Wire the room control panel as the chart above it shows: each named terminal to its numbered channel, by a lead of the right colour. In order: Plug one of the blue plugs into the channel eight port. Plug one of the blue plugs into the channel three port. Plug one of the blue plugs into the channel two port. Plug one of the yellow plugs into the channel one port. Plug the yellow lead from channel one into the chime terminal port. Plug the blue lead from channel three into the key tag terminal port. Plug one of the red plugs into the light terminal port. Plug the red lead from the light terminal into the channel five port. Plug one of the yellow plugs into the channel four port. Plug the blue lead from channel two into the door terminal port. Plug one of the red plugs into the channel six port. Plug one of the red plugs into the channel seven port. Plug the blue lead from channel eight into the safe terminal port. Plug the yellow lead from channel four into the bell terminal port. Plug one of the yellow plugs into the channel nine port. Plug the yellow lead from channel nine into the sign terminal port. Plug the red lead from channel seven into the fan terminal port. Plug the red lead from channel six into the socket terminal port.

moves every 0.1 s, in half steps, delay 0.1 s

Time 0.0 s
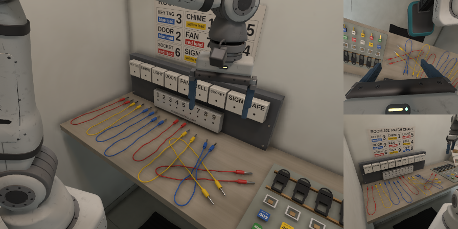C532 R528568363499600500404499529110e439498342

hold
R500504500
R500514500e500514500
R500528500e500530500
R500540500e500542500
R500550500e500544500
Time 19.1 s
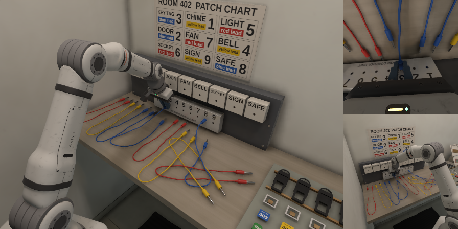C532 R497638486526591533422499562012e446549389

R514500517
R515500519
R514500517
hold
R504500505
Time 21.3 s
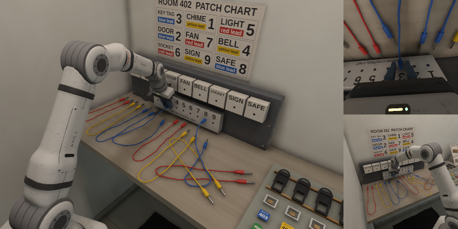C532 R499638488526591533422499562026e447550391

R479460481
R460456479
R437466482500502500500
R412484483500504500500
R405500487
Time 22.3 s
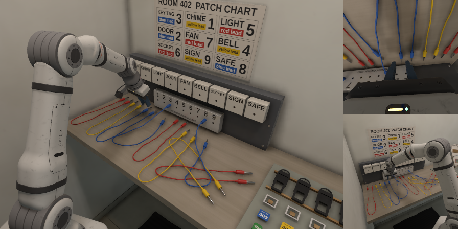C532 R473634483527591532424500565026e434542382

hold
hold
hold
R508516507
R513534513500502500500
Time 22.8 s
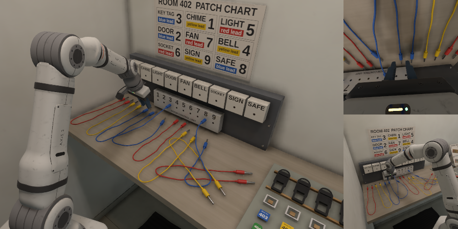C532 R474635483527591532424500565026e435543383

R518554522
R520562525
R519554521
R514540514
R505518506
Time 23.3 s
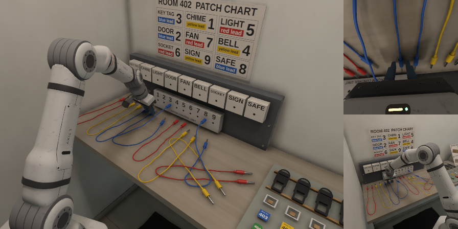C532 R478648488527591532425500566026e438549392

hold
hold
R500498500500500500474
R500500500
hold
hold
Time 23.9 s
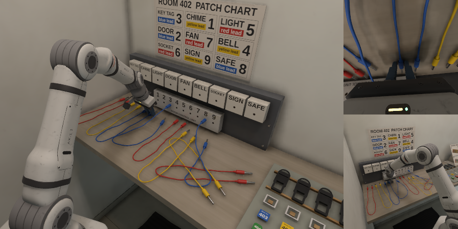C532 R479650489528591532425500566016e439550394

hold
hold
R499496498
R495482494
R490464488
R484442480
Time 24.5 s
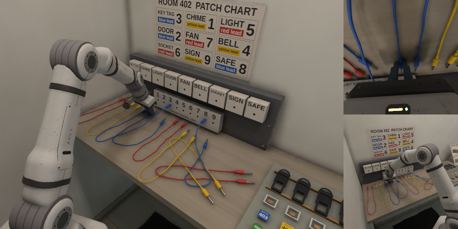C532 R478649489528591532425500566012e439549393

R481430477
R498436481499498498500
R520454489499496498500
R545482502500494500500
R554502510500494500500
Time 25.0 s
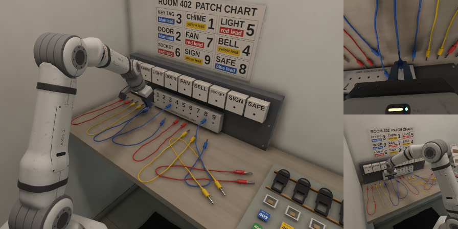C532 R477634484528591532424501565012e436544385

R545520515500496500500
R525526516
R509518508
hold
hold
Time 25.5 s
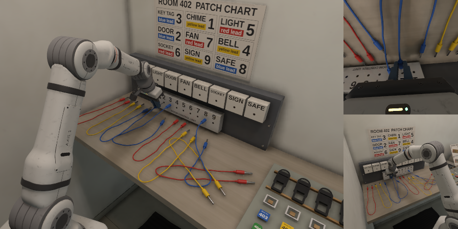C532 R486638487526591533422500562012e441547389

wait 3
R500498503
R502498506
R505498509
R508500509
R508500509
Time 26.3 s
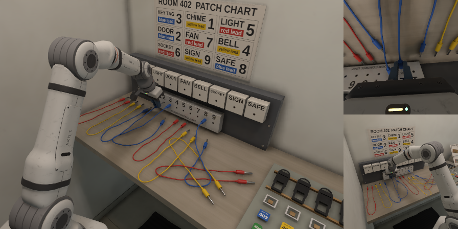C532 R487638488527591533422500562012e441547389

R508500509
R508498509
R508500509
R508500509
R508500509
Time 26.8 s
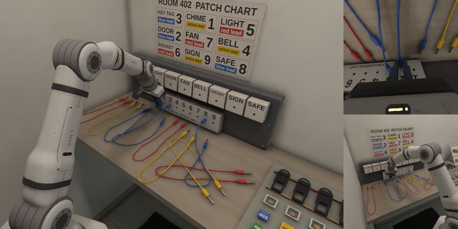C532 R488638490526591533422500562012e442549391

R509500511
R511500514
R510500512
R510500512
R513500516
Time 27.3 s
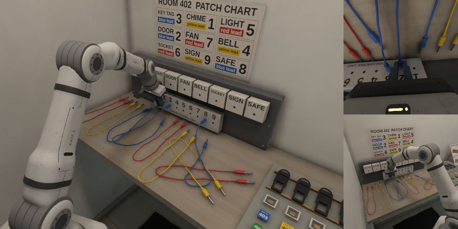C532 R490638492526591532422500562012e443550393

R515500519
R516500520
R513500516
R506500508
R501498502
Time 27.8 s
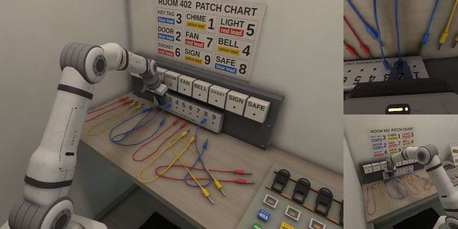C532 R492638494526591532422500562012e445552395

R499498498
R496498495
hold
hold
R499498498500500500500
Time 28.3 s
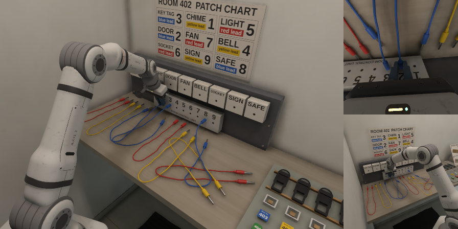C532 R492638494527590533422500562012e444551394

hold
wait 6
R499498498500500500514
hold
hold
hold
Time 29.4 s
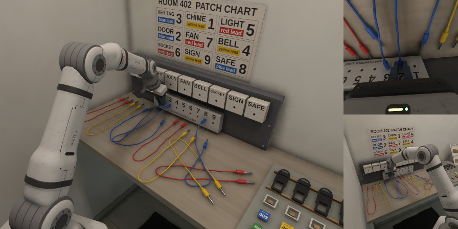C532 R492638494527590533422500562016e444551394

hold
R496488495
R489470486
R473458483500498500500
R457458485
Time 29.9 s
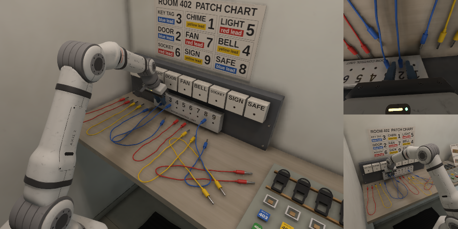C532 R490635493527590533422500562026e443550393

R435476499500496500500
R412494512500496500500
R397508519501494502500
R393512520500494503500
R405518520498494501500
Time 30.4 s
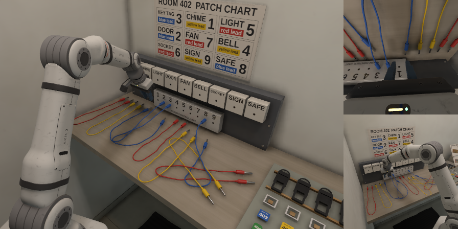C532 R473631494526590535420500560026e435546389

R425528522500494500500
R456536522
R484536518501496502500
R502528512
R504514505
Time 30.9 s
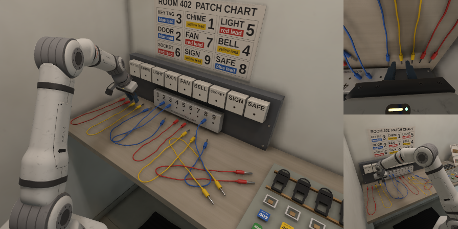C532 R457638499524590536417500556026e430548394

hold
hold
hold
R504510505500502500500
R507522512499504498500
R512538518
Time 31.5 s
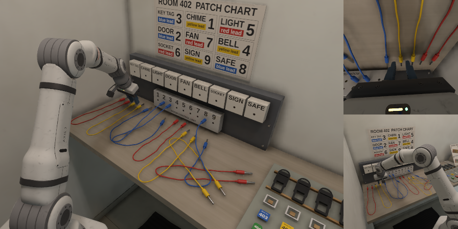C532 R457640500523590536417499556026e431549395

R513544520500502500500
R513540516500502500500
R507528512
R503512507
hold
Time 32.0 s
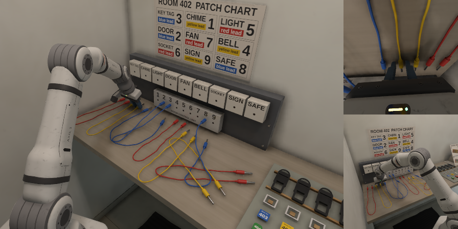C532 R460649504525591534419500558026e432555402

R502500499
R499500498500500500474
hold
hold
hold
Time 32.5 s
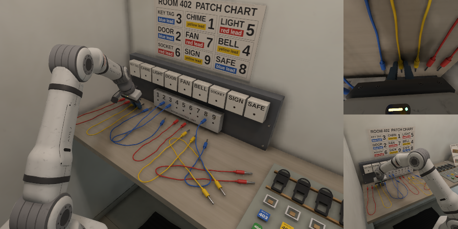C532 R460650504525591534419500558014e432555402

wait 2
R499496498
R497480493
R493460485
R502438478500502500500
R520430471
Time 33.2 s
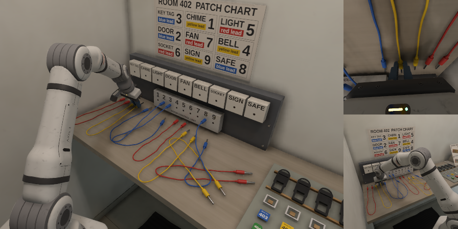C532 R460646503525590535419500558012e432553400

R548442461498504501500
R567462456498506501500
R572482462500506500500
R564496474500506500500
R545516489
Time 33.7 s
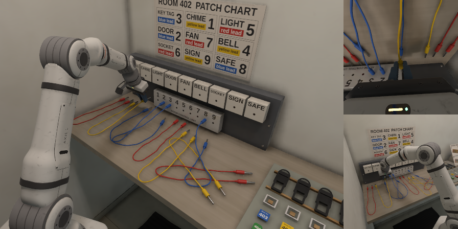C532 R471634494525591534421500561012e435547391

R528526503
R512522506
hold
hold
hold
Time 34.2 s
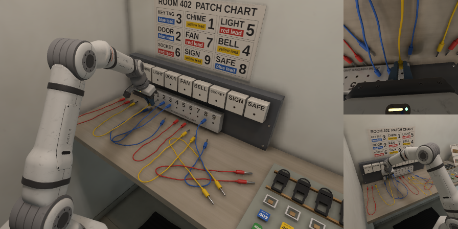C532 R478638493526591533422500562012e438549392

hold
R500498503502500499500
R501498504
R503500507
R506500508
R508500509
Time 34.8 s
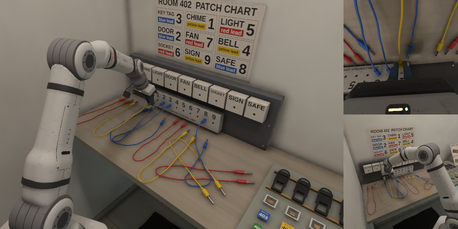C532 R478638494527590533422500562012e438549393

R506498508
R506500508
R508500509
R508500509
R506500508
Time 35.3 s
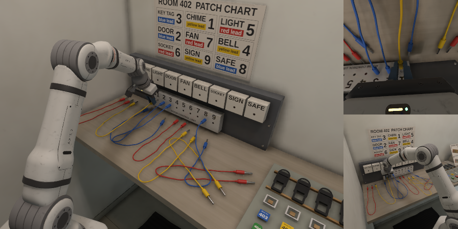C532 R480638496527590533422500562012e439550394

R508500509
R509500511502498499500
R510500512
R508500509
R509500511
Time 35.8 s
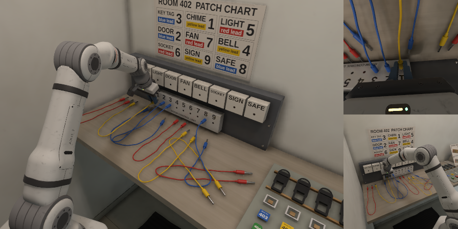C532 R482638498526591533421500562012e440552396

R511500514502500499500
R513500516
R515500519
R513500516
R511500514
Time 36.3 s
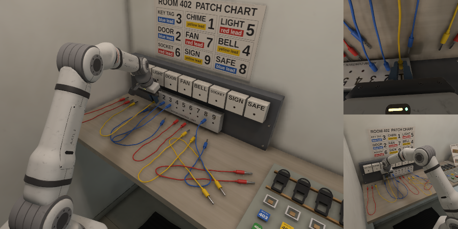C532 R483638500526591533422500562012e441553398

hold
R505500506
R503500503
R500500500
R499500498
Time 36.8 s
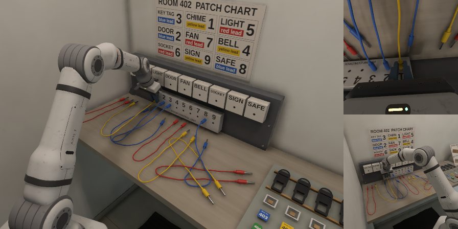C532 R484638500526591533422500562012e441554398

hold
hold
R499498498500500500514
hold
hold
hold
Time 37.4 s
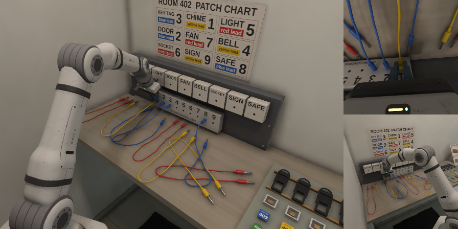C532 R484638500527590534422500562014e441553398

hold
hold
R496490495
R491472489
R476458486
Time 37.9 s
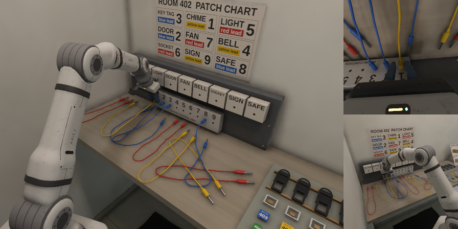C532 R483637500527590534422500562026e441553397

R457458488500498500500
R433474500
R412492512500498500500
R397508522498496501500
R391512524
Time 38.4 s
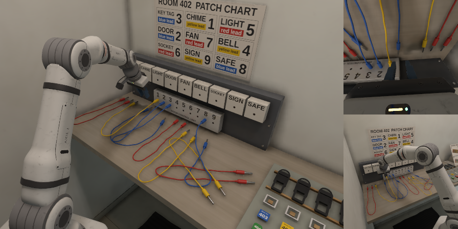C532 R467630499526590534421500561026e435549393

R401516523501496502500
R421524523501496502500
R452534520
R481540521500498500500
R498532514500498500500
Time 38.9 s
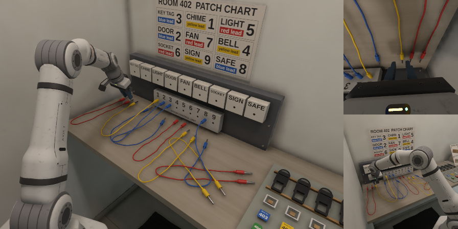C532 R448636505525590535419500559026e427551398

R502516506
hold
hold
hold
R504510505500502500500
R508522509500504500500
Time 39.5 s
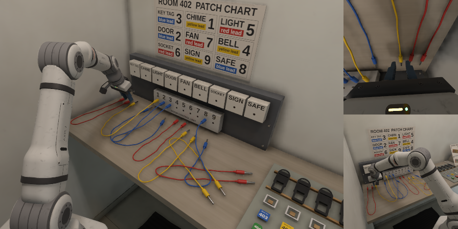C532 R448640507525590535419500558026e427553400

R513538516500504500500
R512542518500504500500
R511538514
R509528511
hold
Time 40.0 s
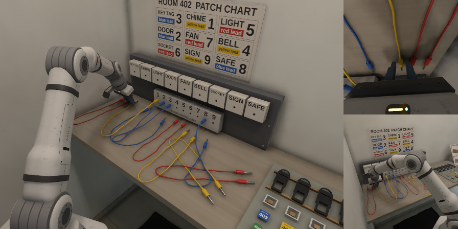C532 R451648510526591534421500561026e428558406

hold
hold
R500500500500500500474
hold
hold
hold
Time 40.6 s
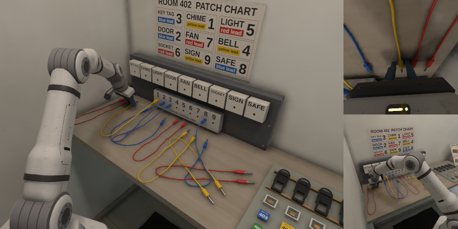C532 R451650511526591534421500561026e428559407

hold
hold
R497490497
R494474489
R493448482
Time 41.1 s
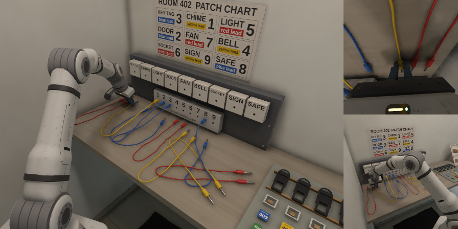C532 R451649511526591534421500561013e428559407

R498424476
R509408472
R520404474498502501500
R527402476
R528404477500502500500
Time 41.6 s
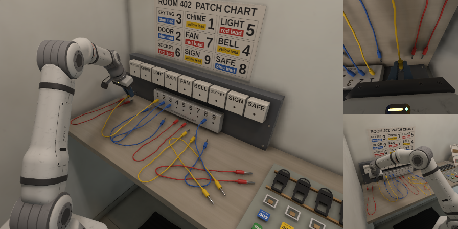C532 R452631505526591534421500561013e428551397

R527414483
R530430496500502500500
R533456512
R529478523
R520494522
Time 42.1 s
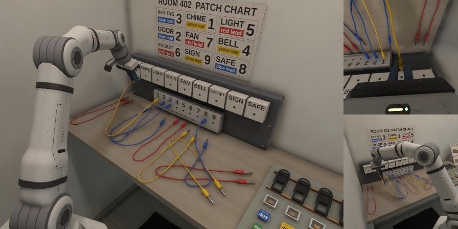C532 R460611503526591533421499562013e430547392

hold
hold
hold
R500500500
hold
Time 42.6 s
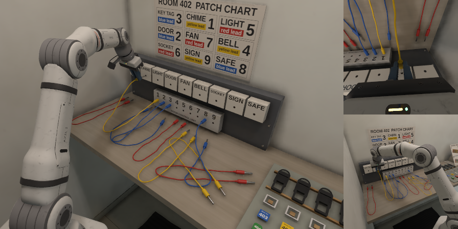C532 R462610506526591533421500562013e432549395

hold
R501498502
R504500505
R505500506
R506500508
R506498508
